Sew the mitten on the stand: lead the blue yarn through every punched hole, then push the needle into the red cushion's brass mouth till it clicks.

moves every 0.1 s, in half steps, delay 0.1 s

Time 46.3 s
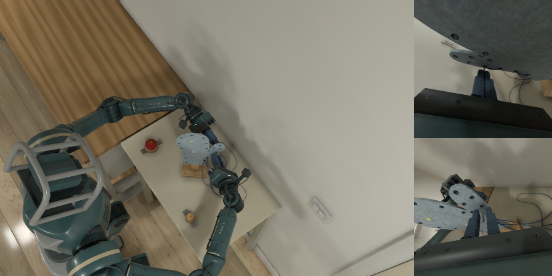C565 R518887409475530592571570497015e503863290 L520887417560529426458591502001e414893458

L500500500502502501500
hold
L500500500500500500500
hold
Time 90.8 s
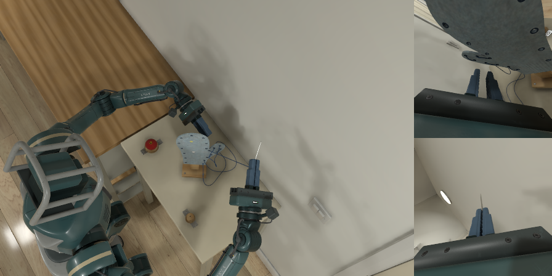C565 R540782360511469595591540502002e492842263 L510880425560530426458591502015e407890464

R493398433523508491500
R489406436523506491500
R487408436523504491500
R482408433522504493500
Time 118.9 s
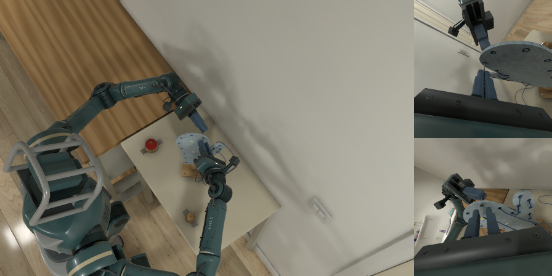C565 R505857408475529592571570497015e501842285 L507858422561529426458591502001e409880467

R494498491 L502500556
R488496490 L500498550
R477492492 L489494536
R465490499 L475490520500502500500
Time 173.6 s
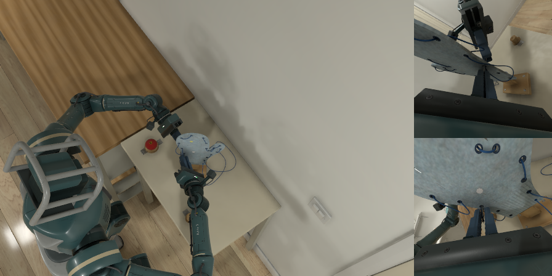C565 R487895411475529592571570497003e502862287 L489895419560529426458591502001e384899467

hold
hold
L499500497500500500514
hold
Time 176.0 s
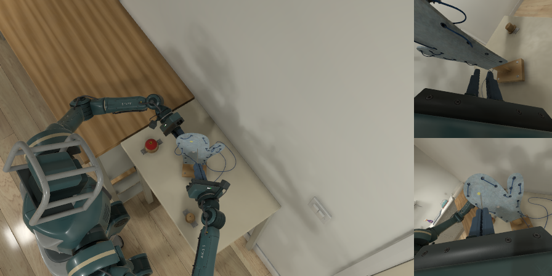C565 R498864389475526593584553508002e495852265 L491906427561529426459591501015e383902464

R457572489494496513500 L501500498
R466584497495500516500 L501500496
R475590505493504517500 L499500490
R482592512492506516500e507524514 L499500483
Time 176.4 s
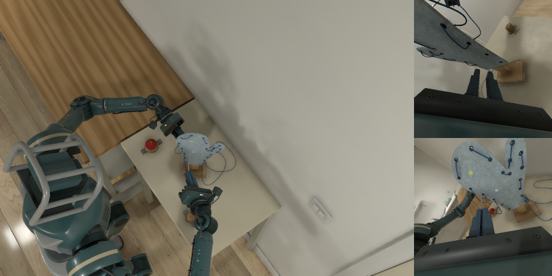C565 R492878388472527592579561507002e494857264 L491906426561529426459591502015e383902464

R485590516491508513500e508526520 L500502478
R488582518492508512500e508534524 L499502476
R490570519495506508500e507532522 L498500477
R493556522497504505500e508526524 L498498482
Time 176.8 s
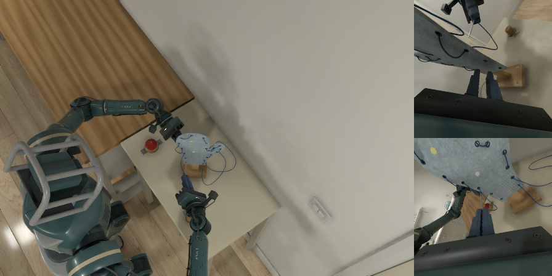C565 R488898392474529592572569499002e496866269 L491906421561529426459591501015e383903464

R496546521498502503500 L499500487
R496532517 L500500493
R498522513
R497512508
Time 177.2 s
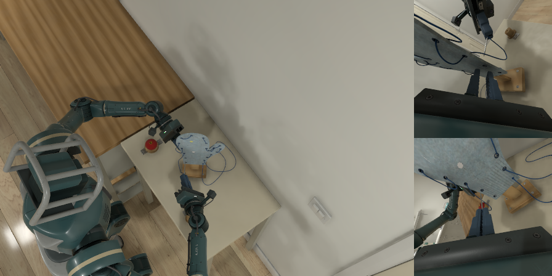C565 R488905396474530592571570497002e497870273 L490906419561529426459591502015e383903464

hold
R500500500
hold
hold
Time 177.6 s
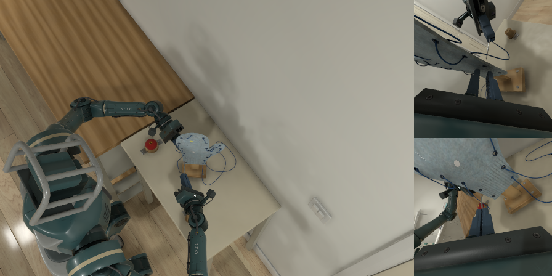C565 R487906396474530592571570497002e497871273 L490906419561529426459591502015e383903463

hold
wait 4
R501500506
R502500511
R502500516500502500500
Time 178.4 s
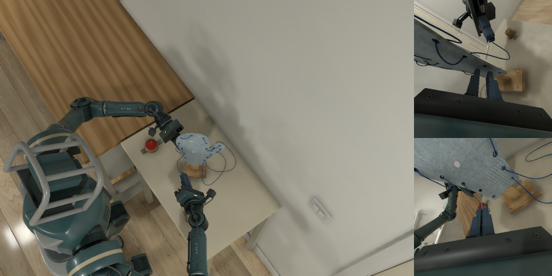C565 R488906397474530592571570497002e497871274 L490906419561529426459591502015e383903463

R501500517 L501500498
R500500526 L499500497
R501500534
R503500540
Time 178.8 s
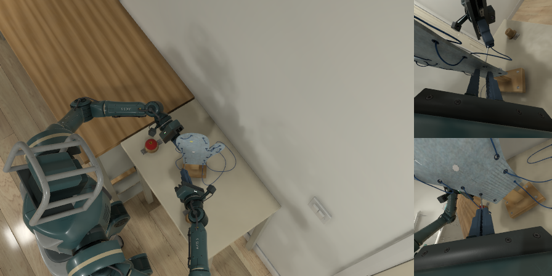C565 R488906403475530592571570497002e499871280 L490906418561529426459591502015e383903463

R503498540
R501498534
R502500525
R501500513
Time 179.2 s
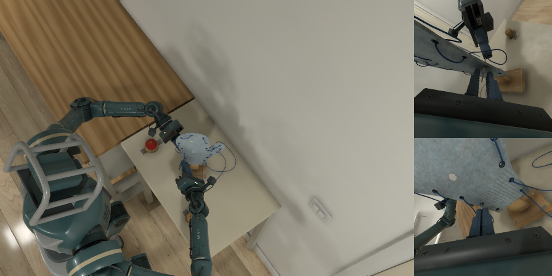C565 R488906409475530592571570497002e501870286 L490906419561529426459591502015e383903463

hold
hold
hold
hold
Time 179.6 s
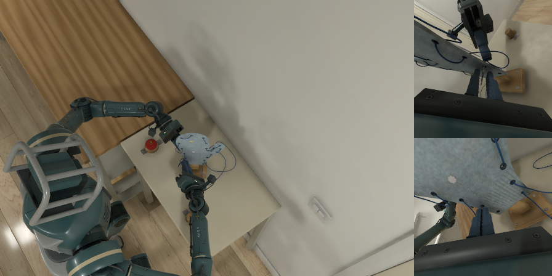C565 R488906410475530592571570497002e501870287 L490906419561529426459591502015e383903463

hold
hold
hold
hold
hold
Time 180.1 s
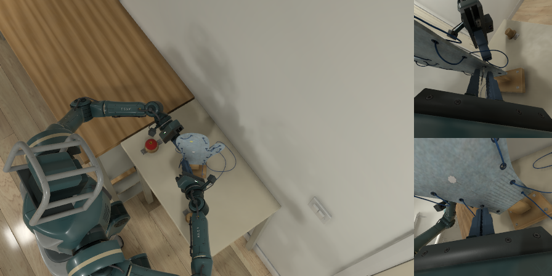C565 R488906410475530592571570497002e501870287 L490906419561529426459591502015e383903463

hold
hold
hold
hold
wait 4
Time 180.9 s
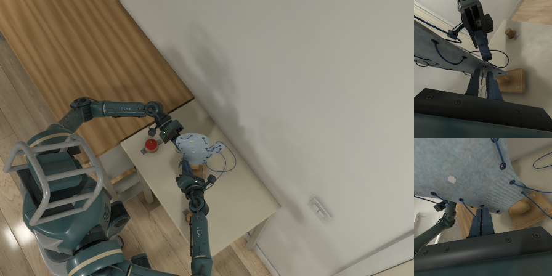C565 R488906410475530592571570497002e501870287 L490906419561529426459591502015e383903463

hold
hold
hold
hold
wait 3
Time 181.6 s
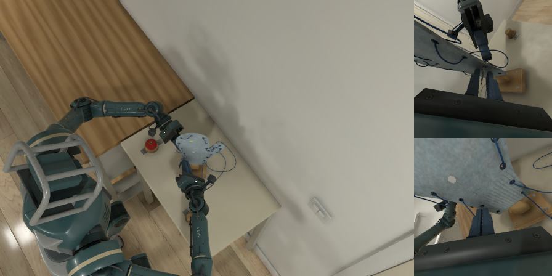C565 R488906410475530592571570497002e501870287 L490906419561529426459591502015e383903463

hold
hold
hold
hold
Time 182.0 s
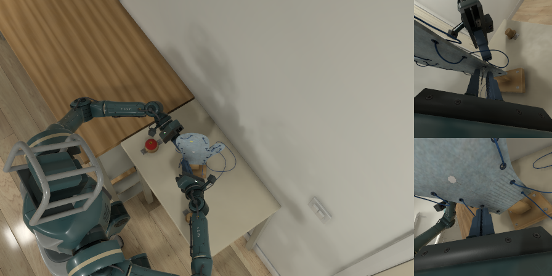C565 R488906410475530592571570497002e501870287 L490906419561529426459591502015e383903463

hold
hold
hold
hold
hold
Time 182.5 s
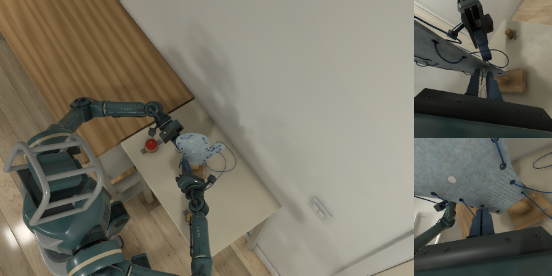C565 R488906410475530592571570497002e501870287 L490906419561529426459591502015e383903463

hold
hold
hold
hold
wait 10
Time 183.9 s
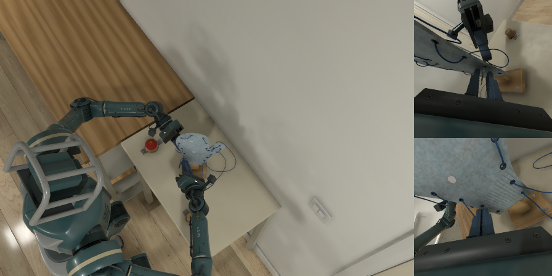C565 R488906410475530592571570497002e501870287 L490906419561529426459591502015e383903463

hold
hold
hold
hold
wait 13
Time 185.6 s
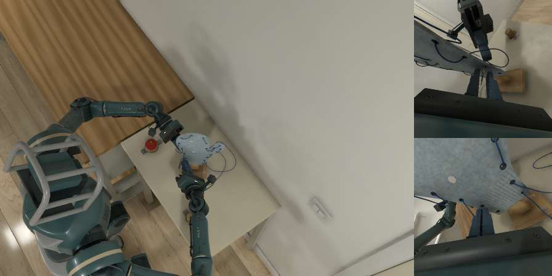C565 R488906410475530592571570497002e501870287 L490906419561529426459591502015e383903463

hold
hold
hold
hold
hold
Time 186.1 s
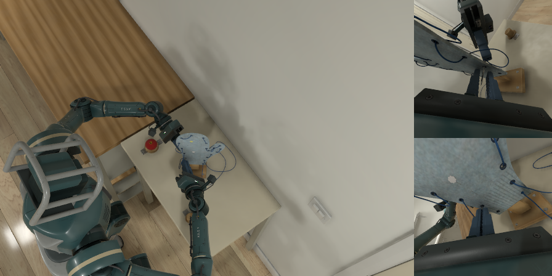C565 R488906410475530592571570497002e501870287 L490906419561529426459591502015e383903463

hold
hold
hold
L500498500502500501485
hold
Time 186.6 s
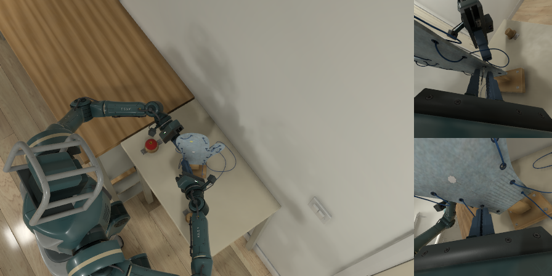C565 R488906410475530592571570497002e501870287 L490906419561529426459591502015e383903463

hold
hold
hold
hold
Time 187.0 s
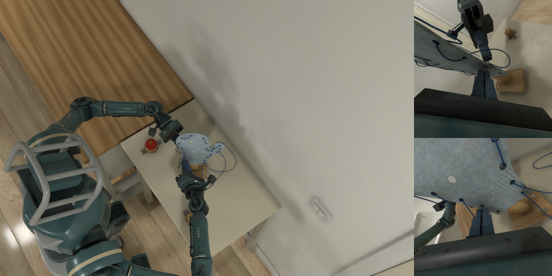C565 R488906410475530592571570497002e501871287 L490906419561530427458591502001e383903464

R500500500500500500513
hold
hold
hold
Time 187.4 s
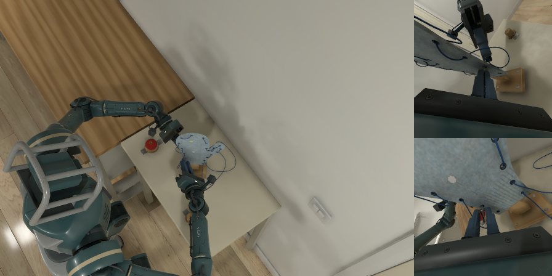C565 R488906410475530592571570497015e501871287 L490906419561530427458591502001e383903464

L502500501
R501500496 L501500510
R499502490 L501500520
R499504483 L501500524
